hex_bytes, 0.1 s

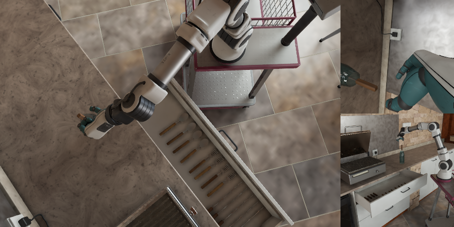R -266 854 159, -67 59 45, -46 14 -87, 33, tips 15 12 125, 15 78 126, 6 43 74, -10 40 66. Camera 2070, 1 98 20, 100 -1 0

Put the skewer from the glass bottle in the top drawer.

7E284481D7D383D885B18800800800800800800800800800800800800
